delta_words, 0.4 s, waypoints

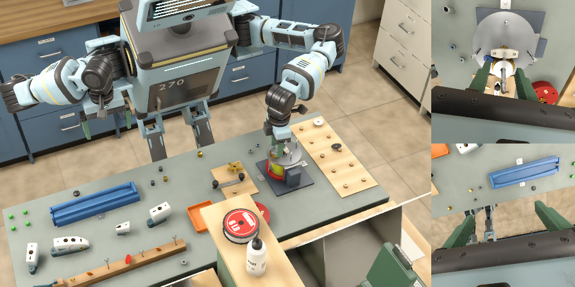R -338 1135 1191, -1 100 -1, -93 -1 -38, 110. L 173 1304 1268, 0 100 0, 22 0 -98, 45. Base. Camera 1424, -1 71 70, 100 2 0

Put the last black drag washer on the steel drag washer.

R right 0 L right 1 up 6 away 1 cw 1 close 4 B500500500
